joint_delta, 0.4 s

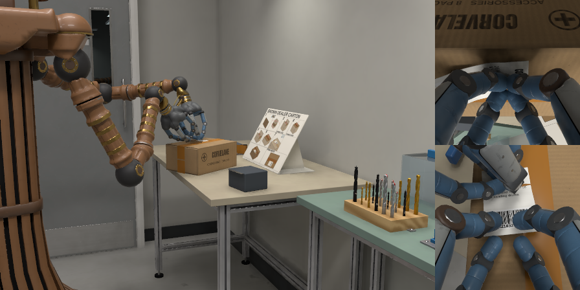R joints 27 22 -54 128 4 -97 157, 692 -53 161, 69 15 -70, -34 -80 -50, 27, tips 0 -22 179, 22 0 179, 0 24 179, -23 0 179. L joints 28 71 -79 86 80 -75 -69, 778 -26 145, 9 -43 -90, 56 77 -31, 3, tips 0 10 177, 11 -1 177, 0 -12 179, -12 -1 178. Torso joints 370. Base. Camera -519 -1879 467, 60 78 -16, 79 -61 0

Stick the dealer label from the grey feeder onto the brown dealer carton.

R547458500557503476451499t500500500i500500500m500499500r500500500 L499499498497499500499497t500493496i486501491m500517489r516501490 B500500500
